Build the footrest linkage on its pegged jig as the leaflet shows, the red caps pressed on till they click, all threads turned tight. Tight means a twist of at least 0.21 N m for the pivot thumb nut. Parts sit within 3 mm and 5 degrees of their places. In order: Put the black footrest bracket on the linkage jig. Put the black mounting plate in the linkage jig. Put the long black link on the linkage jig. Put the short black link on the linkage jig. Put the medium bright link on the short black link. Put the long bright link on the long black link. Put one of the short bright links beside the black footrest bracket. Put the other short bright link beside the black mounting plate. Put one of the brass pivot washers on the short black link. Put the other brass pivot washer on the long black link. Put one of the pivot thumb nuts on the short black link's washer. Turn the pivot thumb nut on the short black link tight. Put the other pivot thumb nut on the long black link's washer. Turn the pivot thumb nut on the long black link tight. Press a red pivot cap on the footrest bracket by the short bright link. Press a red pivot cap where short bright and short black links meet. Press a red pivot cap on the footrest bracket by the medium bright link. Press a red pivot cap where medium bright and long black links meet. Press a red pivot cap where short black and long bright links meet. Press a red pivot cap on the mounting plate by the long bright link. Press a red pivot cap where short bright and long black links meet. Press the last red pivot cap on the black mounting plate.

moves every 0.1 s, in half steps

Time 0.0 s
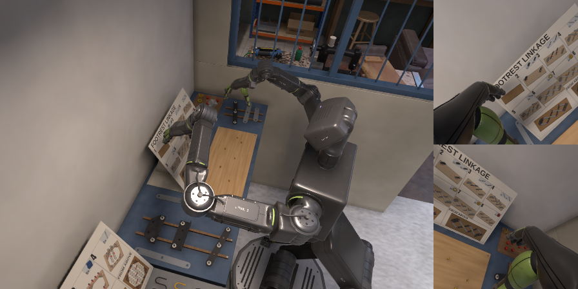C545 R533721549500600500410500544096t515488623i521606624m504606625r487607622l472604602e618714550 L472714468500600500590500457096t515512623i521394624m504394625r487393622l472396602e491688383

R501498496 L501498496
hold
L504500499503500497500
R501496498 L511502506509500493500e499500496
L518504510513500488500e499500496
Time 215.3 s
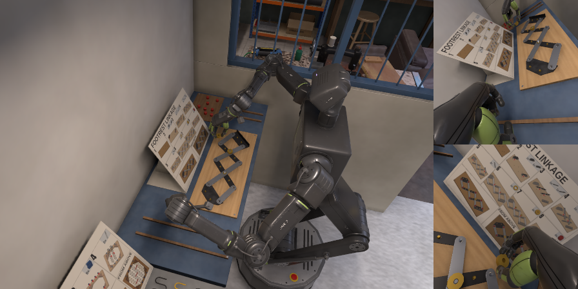C545 R512761528500600500400500495019t515530624i523563625m506564625r490542556l478541551e577699593 L474755412500600500516500401018t517476606i517430608m506457574r490460566l479461560e538741370

R521498397500486500500e426498451
R519498397498486499500e426498444
R517498396498486499500
R517498396500486500500
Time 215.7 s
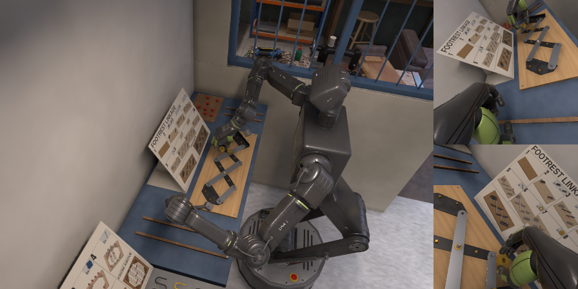C545 R516761505500600500401500485019t515530624i523563625m506564625r490542556l478541551e562699582 L474755412500600500516500401018t517476606i517430608m506457574r490460566l479461560e538742370

R516500400500486500500
R515518416500488500500e445512434
R511532438500492500500e459520443
R506540466497496501500e478528471
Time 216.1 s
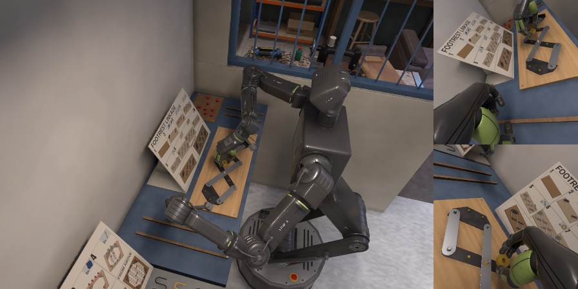C545 R518765487500600501403501477019t515530624i523563625m506564625r490542556l478541551e549702568 L474755412500600500516500401018t517476606i517430608m506457574r490460566l479461560e538741370

R505538487497498501500
R504522499
hold
hold
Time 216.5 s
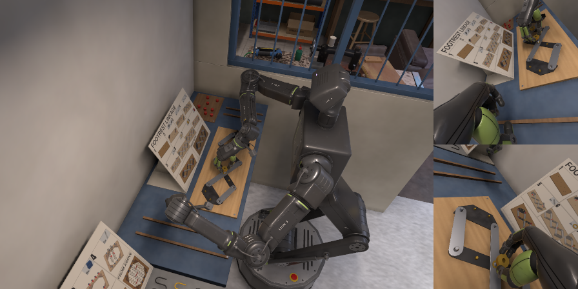C545 R518770485500600500403500476019t515530624i523563625m506564625r490542556l478541551e548706566 L474755412500600500516500401018t517476606i517430608m506457574r490460566l479461560e538741370

hold
hold
R501498503
R501498504
hold
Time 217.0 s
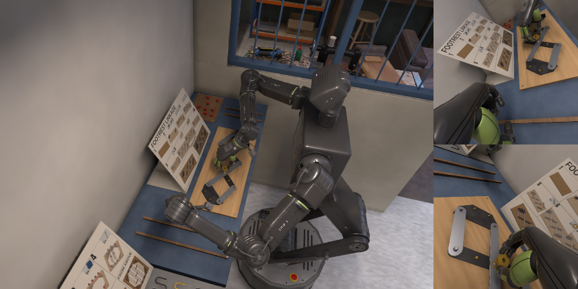C545 R518770485500600500403500476019t515530624i523563625m506564625r490542556l478541551e548706567 L474755412500600500516500401018t517476606i517430608m506457574r490460566l479461560e538741370

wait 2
R504500501
R504502501
R504504501502500501500
R504504501
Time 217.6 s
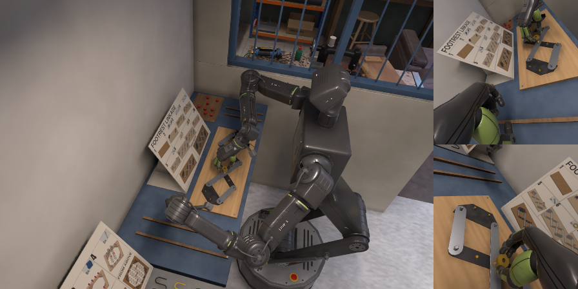C545 R518771485500600500403500476019t515530624i523563625m506564625r490542556l478541551e548706566 L474755412500600500516500401018t517476606i517430608m506457574r490460566l479461560e538741370

R504504501
R504506501
R502506501
R501508503
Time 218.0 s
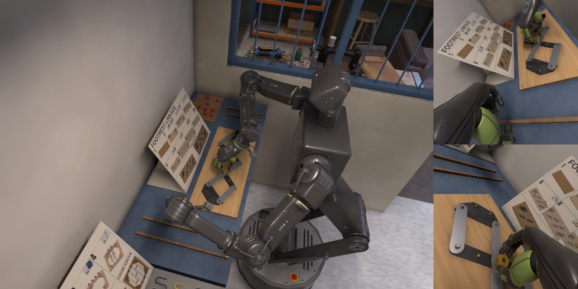C545 R518773485500600500403500476019t515530624i523563625m506564625r490542556l478541551e548707566 L474755412500600500516500401018t517476606i517430608m506457574r490460566l479461560e538741370

R501508503
R501506503
R501506503
R501506503
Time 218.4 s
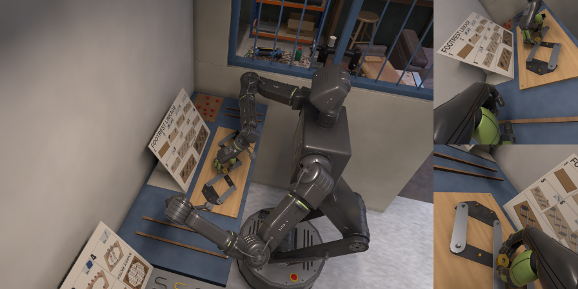C545 R518774485500600500403500476019t515529624i523563625m506564625r490542556l478541551e548708566 L474755412500600500516500401018t517476606i517430608m506457574r490460566l479461560e538741370

R501498503
hold
hold
hold
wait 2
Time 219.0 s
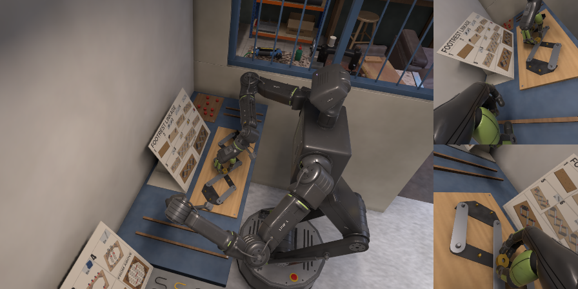C545 R518774485500600500403500476019t515529624i523563625m506564625r490542556l478541551e548708566 L474755412500600500516500401018t517476606i517430608m506457574r490460566l479461560e538741370

R501498503500528500500
R501498503500558500500
R501498503500570500500e472524441
R501498503500566500500
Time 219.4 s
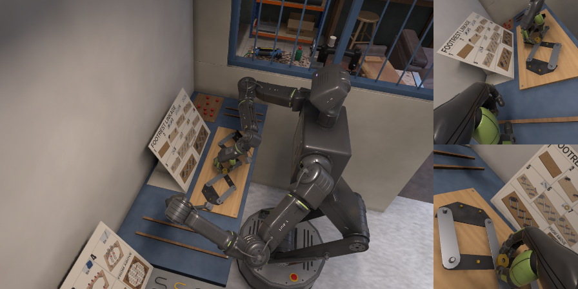C545 R518774485500600500400500509019t515529624i524563625m506564625r490542556l478541551e544712559 L474755412500600500516500401018t517476606i517430608m506457574r490460566l479461560e538741370

R501498503502542501500
hold
R503498503500502500500
hold
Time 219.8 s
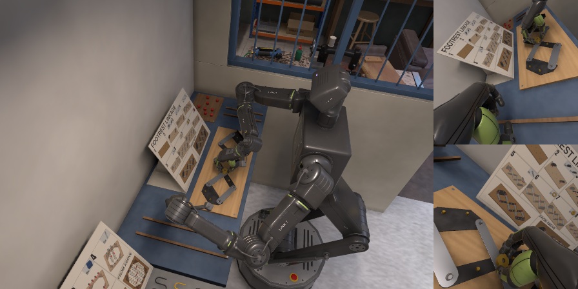C545 R518774485500600500404500528019t514529624i524563625m506564625r490542556l478541551e542714554 L474755412500600500516500401018t517476606i517430608m506457574r490460566l479461560e538741370

Rt500512497i499494499m500494498r500501500
Rt500504499i500498499m500498499
R501496503t500499500i500501500m500501500r500499500
Rt500497500i500503500m500503500r500499500
Rt500495500i500505500m500505500
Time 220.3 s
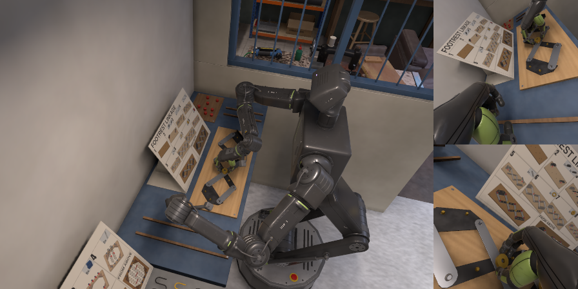C545 R518774485500600500404500528025t515526624i524566625m506566625r490541556l478541551e542714554 L474755412500600500516500401018t517476606i517430608m506457574r490460566l479461560e538741370

Rt500495500i500507500m500506500r500500503l500500503
Ri500505500r500499504l500499503
Rr500499507l501498506
Rl500499504
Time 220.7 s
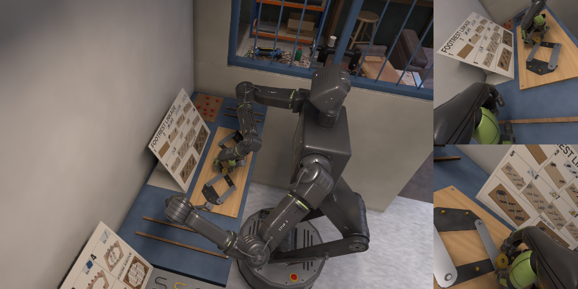C545 R518774485500600500404500528034t515522624i524571625m506571625r490540562l479540556e542714554 L474755412500600500516500401018t517476606i517430608m506457574r490460566l479461560e538741370

R501498498500498500500r500500504l500500503
R486502486499488502500m501500500r500500502l500500502
R468506476499478502500r500500502
R464504481500472500500e499490502
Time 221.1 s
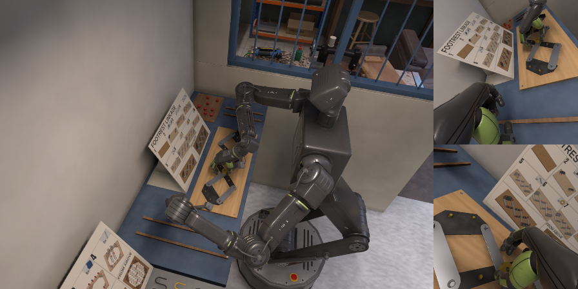C545 R514775482500600501401500517036t515521624i524571625m507571625r490540565l478540558e542714553 L474755412500600500516500401018t517476606i517430608m506457574r490460566l479461560e538741370

R468500493498472499500t500502500l501500501e504486512
R476498515497472501500e513486530
R483498530499472502500t499503500e521486550
R497500539500472500500e526488554
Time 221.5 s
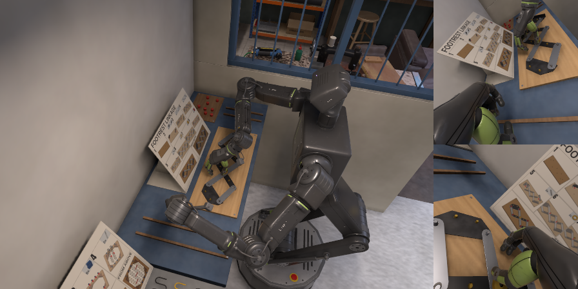C545 R509775484500600500400500496031t523526624i524571625m507571625r490540566l479540559e544711559 L474755411500600500517500401018t517476606i517430608m506457574r490460566l479461560e538741370

R511500542500472500500t491500499e528488552
R527504531500472500500t489495500
R538504511500470500500t491490501
R541500487500470500500t495489501
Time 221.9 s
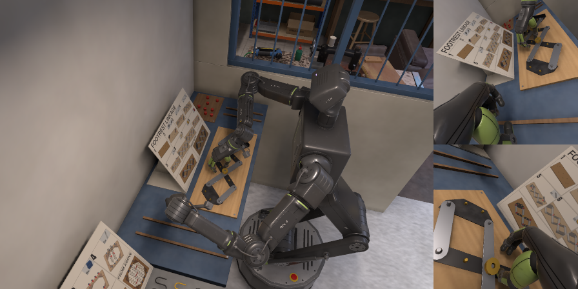C545 R514775488500600500403500475033t512524624i524571625m507571625r490540566l479540559e549709568 L474755412500600500516500401018t517476606i517430608m506457574r490460566l479461560e538742371

R534498470500472500500t499494501
R521498459500472500500t503498501
R506500458500472500500t504501501
R491498465498472499500t505503500
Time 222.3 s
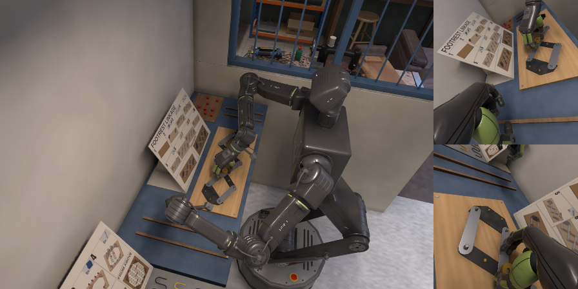C545 R517776479500600500410500456038t514518625i524571625m507571625r490540566l479540559e548709565 L474755412500600500516500401018t517476606i517430608m506457574r490460566l479461560e538741370

R480498478498472499500t503504500e493484489
R473498497500472500500t502504499e499476502
R472498513500472500500t500504499
R477498530500472500500t497504499
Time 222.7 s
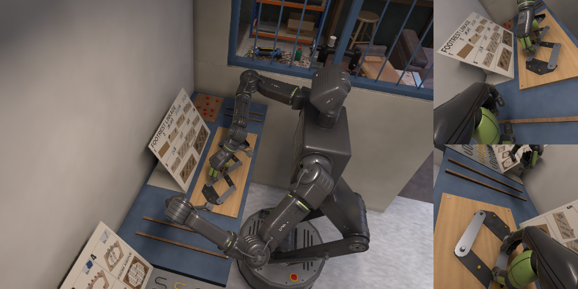C545 R512775478501600500422500438031t523526624i524571625m507571625r490540566l479540559e547705564 L475755411500600500517500401018t517476606i517430608m506457574r490460566l479461560e538742370

R488500540499472502500t493501500
R503502541499474502500t490495501
R522504533500472500500t490490502
R540502514501472498500t494487502
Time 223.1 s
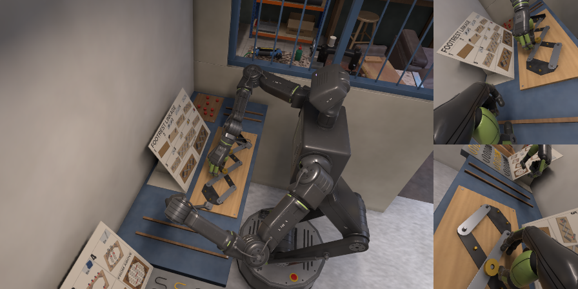C545 R513776485500600500436500423031t512526624i524571625m507571625r490540566l479540559e551701570 L474755412500600500516500401018t517476606i517430608m506457574r490460566l479461560e538742371

R548500496500472500500t498489502
R544498477500472500500t500494501e493484489
R532500469500472500500t503498500
R516500465500472500500t504501500
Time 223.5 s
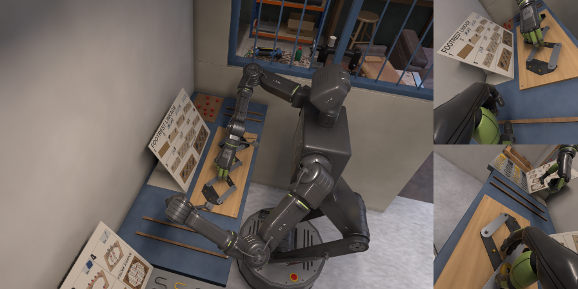C545 R520776479499600500454500411040t512516625i524571625m507571625r490540566l479540559e550698569 L475755412500600500516500401018t517476606i517430608m506457574r490460566l479461560e538741370

R499500472500472500500t503503500
R481498481500472500500t502505500
R469498491500472500500t500506499
R463496508500472500500t497507499
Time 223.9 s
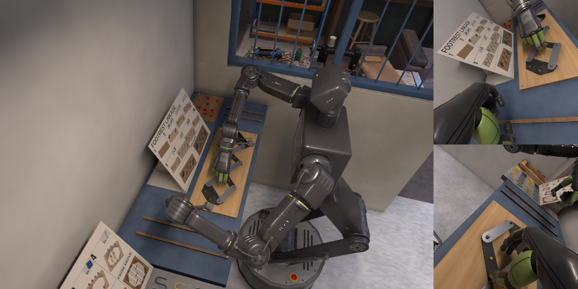C545 R517776475500600500473501404036t525521625i524571625m507571625r490540566l479540559e547697563 L475755412500600500516500401018t517476606i517430608m506457574r490460566l479461560e538741370

R466498524499472502500t491506499
R479500535497472501500t489499500
R501504539498470499500t488492501
R526502535501470498500t493490501
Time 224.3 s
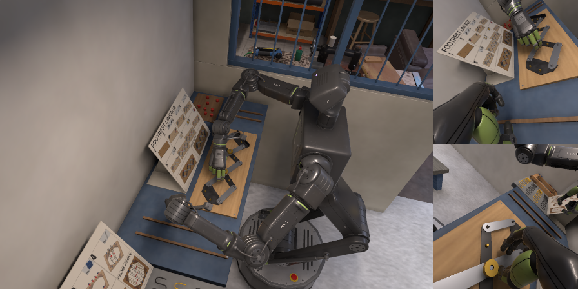C545 R514776481500600499494499400030t512527623i524571625m507571625r490540566l479540559e548704567 L474755412500600500516500401018t517476606i517430608m506457574r490460566l479461560e538741371

R544500526500472500500t496490501e511510517
R549498506500472500500t500494501
R548498491500472500500t503497501
R535498478501472498500t505501501
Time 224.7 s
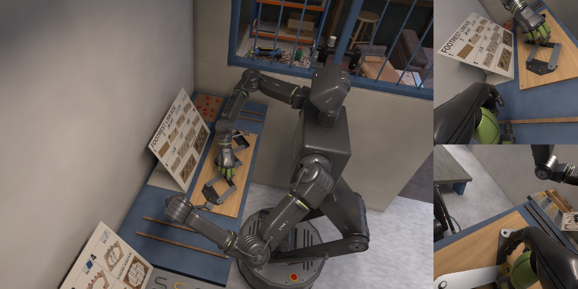C545 R523776482500600500514500401041t510515625i524571625m507571625r490540566l479540559e550706569 L475755412500600500516500401018t517476606i517430608m506457574r490460566l479461560e538741370

R520500473500472500500t505505500
R497500471500472500500t504507500
R481498474500472500500t501509499
R467498484500472500500t497510499
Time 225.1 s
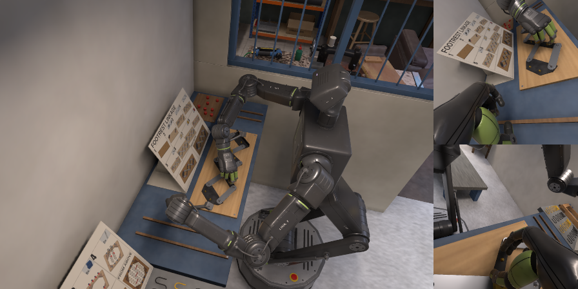C545 R523776476501600500535500406035t524522624i524571625m507571625r490540566l479540559e546710562 L475755412500600500516500401018t517476606i517430608m506457574r490460566l479461560e538741370

R459498496499472502500t491508499
R465500515499472502500t489500500e488506475
R480502533500472500500t489493501
R499500546500472500500t495493501
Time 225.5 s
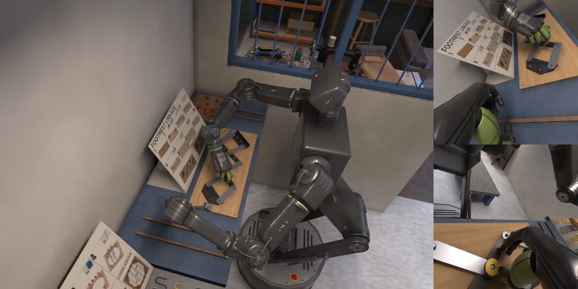C545 R517776479500600500554500416030t512527624i524571625m507571625r490540566l479540559e543712557 L474756412500600500516500401018t517476606i517430608m506457574r490460566l479461560e538742370

R510498550499474502500t498493501
R511496534500484500500t501495501
R506498513500494500500t503498500
Rt504500500
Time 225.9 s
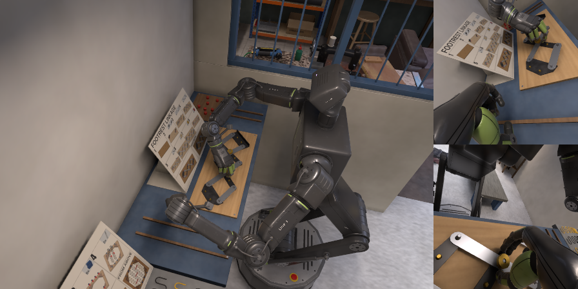C545 R519776485500600499562500421035t512522624i524571625m507571625r490540566l479540559e545712560 L475755412500600500516500401018t517476606i517430608m506457574r490460566l479461560e538742370

hold
hold
hold
R525496500
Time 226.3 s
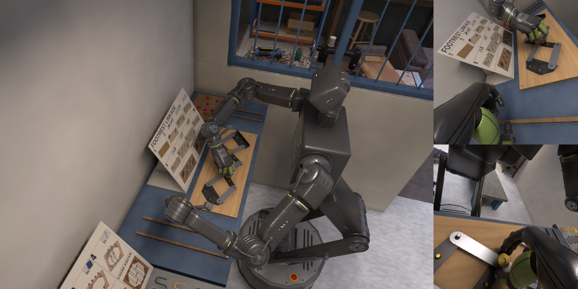C545 R519776485500600500562500421035t514522624i524571625m507571625r490540566l479540559e545712560 L474755412500600500516500401018t517476606i517430608m506457574r490460566l479461560e538742370

R545496499
R544498490
R529498478e493494489
R507498467t500503499
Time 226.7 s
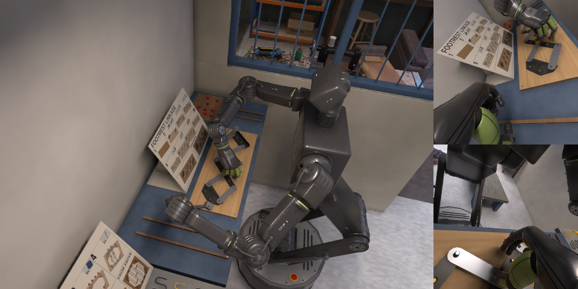C545 R526776482500600500562500421037t517520625i524571625m507571625r490540566l479540559e546712562 L475755412500600500516500401018t517476606i517430608m506457574r490460566l479461560e538742370

R488498462
R471498469t495505499
R457498483499498502500t490502500
R456498506t488495501
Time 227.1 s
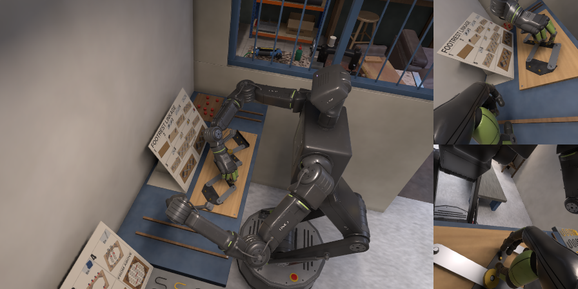C545 R521775476500600500562500421025t517532622i524571625m507571625r490540566l479540559e543712555 L475755411500600500516500401018t517476606i517430608m506457574r490460566l479461560e538742370

R470502525t490490502
R495500539t497492501
R515498541t500495501e513492530
R532498530t503499500
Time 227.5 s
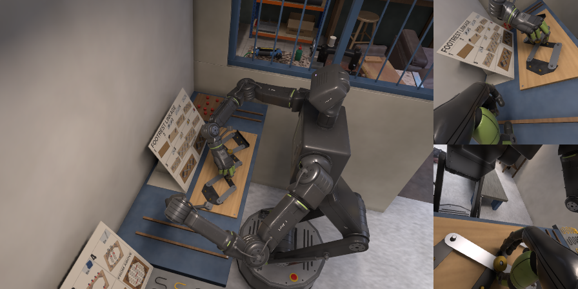C545 R520776484500600500562500422036t511520624i524571625m507571625r490540566l479540559e544712558 L474755412500600500516500401018t517476606i517430608m506457574r490460566l479461560e538742370

R542498515t505501500
R538498494t506503500
R526498480t504504500
R507498467t502504500
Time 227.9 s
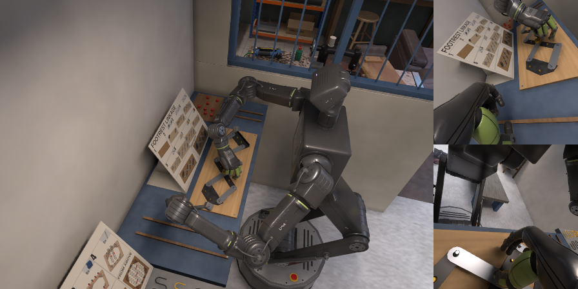C545 R526776482500600500562500422036t518520625i524571625m507571625r490540566l479540559e546712561 L474755412500600500516500401018t517476606i517430608m506457574r490460566l479461560e538741370

R490498463
R470498470t495503499
R457498485t491501500
R456500506499498502500t489495501e493500483
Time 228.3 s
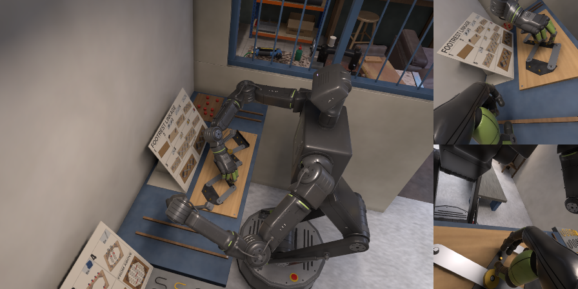C545 R521775476500600500562500422024t520533622i524571625m507571625r490540566l479540559e543713555 L475755411500600500516500401018t517476606i517430608m506457574r490460566l479461560e538741370

R468502525t489489502e499498497
R490502541t493487502e508498520
R514502545t496488501e515496535
R533498533t500495500
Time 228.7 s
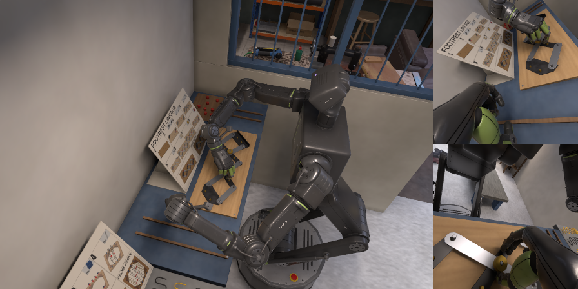C545 R520776484500600500562500422038t510519624i524571625m507571625r490540566l479540559e544712558 L474755412500600500516500401018t517476606i517430608m506457574r490460566l479461560e538742371

R542496515t503499500
R538498494t504502500
R526498480t504504500
R507498467t502505500
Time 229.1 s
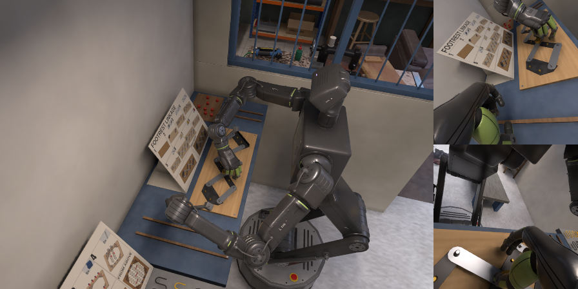C545 R526776482500600500563500422040t517516625i524571625m507571625r490540566l479540559e546712561 L474755412500600500516500401018t517476606i517430608m506457574r490460566l479461560e538741370

R490498463t500507499
R471498469498498499500t496508499
R458498481t491507499
R456500499t486501500
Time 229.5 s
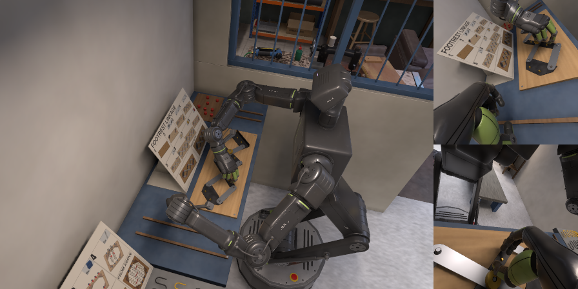C545 R522776477501600500563499422023t522534622i524571625m507571625r490540566l479540559e543713555 L475755412500600500516500401018t517476606i517430608m506457574r490460566l479461560e538741371

R465504522t486491502e499496497
R488504540t490488502
R511500548t495487502
R532498535t498492501
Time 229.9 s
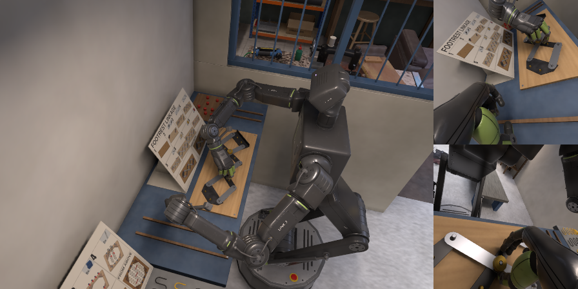C545 R520776484500600500563499422036t508521624i524571625m507571625r490540566l479540559e544713558 L474755412500600500516500401018t517476606i517430608m506457574r490460566l479461560e538741370

R543498515t502495501
R538498494t504499500
R524498479t505503500
R507498467500498500500t505507500
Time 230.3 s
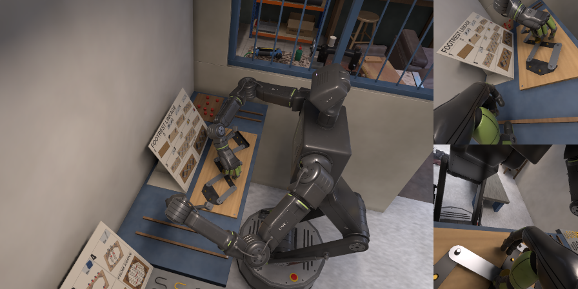C545 R526776483500600500563500422045t515512625i524571625m507571625r490540566l479540559e546713561 L474755412500600500516500401018t517476606i517430608m506457574r490460566l479461560e538741370

R493498459t502511500e483498464
R474498465t497513499
R459498477t492515499
R458498494t485514498
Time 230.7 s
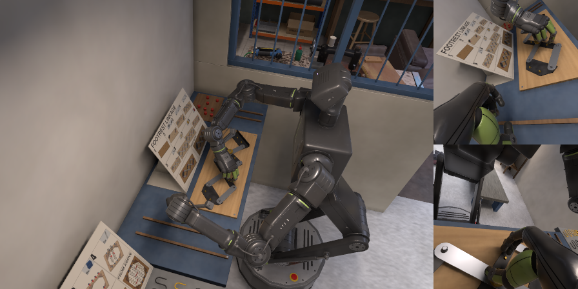C545 R522776479501600501563500422036t536520624i524571625m507571625r490540566l479540559e543712555 L475755412500600500516500401018t517476606i517430608m506457574r490460566l479461560e538741371

R463500508t477511499
R474502527t473507499
R482502538t471502500
R489500526t472500499
